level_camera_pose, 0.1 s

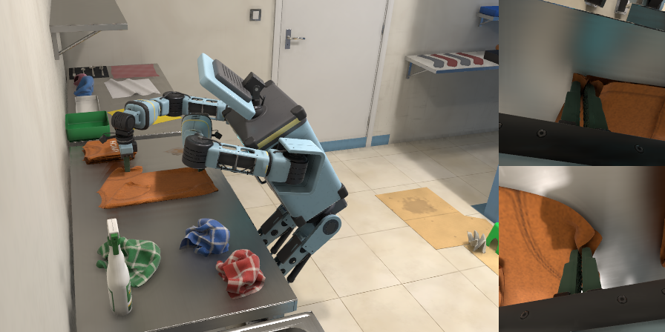R -468 968 1805, -1 100 1, -32 -1 95, 4. L -172 972 1835, 0 100 0, 30 0 -95, 6. Base. Camera 1887, 2 46 89, 100 -3 0
R383742701499600501468499595004 L457743709500600500530500405006 B500500500

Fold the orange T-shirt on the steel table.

R384736699496600500467499595003 L457741708499600502530502405007
